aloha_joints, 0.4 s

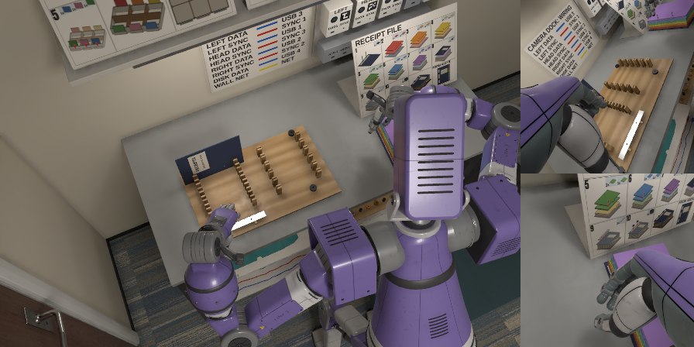R joints 108 45 -81 110 -114 90 -67, 519 -133 146, -13 40 -91, 66 -65 -38, 14, tips 15 33 125, 24 62 126, 7 61 125, -10 40 66. L joints 4 56 84 126 107 -115 -14, 241 419 302, 0 0 -100, -86 51 0, 96, tips 15 12 123, 21 -106 124, 4 -106 125, -13 -107 122. Torso joints 401. Base. Camera -187 421 1432, 45 -10 -89, -29 -96 -4
[0.063, 0.984, 1.463, 2.195, 1.873, -2.002, -0.243, 1.00, 0.015, 0.012, 0.123, 0.021, -0.106, 0.124, 0.004, -0.106, 0.125, -0.013, -0.107, 0.122, 1.882, 0.794, -1.406, 1.912, -1.987, 1.572, -1.176, 0.14, 0.015, 0.033, 0.125, 0.024, 0.062, 0.126, 0.007, 0.061, 0.125, -0.010, 0.040, 0.066, 0.401, 0.000, 0.000, 0.000]

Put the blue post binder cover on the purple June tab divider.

[0.063, 0.982, 1.463, 2.191, 1.872, -2.004, -0.247, 1.00, 0.015, 0.012, 0.123, 0.021, -0.106, 0.124, 0.004, -0.106, 0.125, -0.013, -0.107, 0.122, 1.883, 0.792, -1.406, 1.915, -1.987, 1.575, -1.173, 0.14, 0.015, 0.033, 0.124, 0.024, 0.062, 0.126, 0.007, 0.061, 0.125, -0.010, 0.040, 0.066, 0.401, -0.005, 0.052, 0.000]
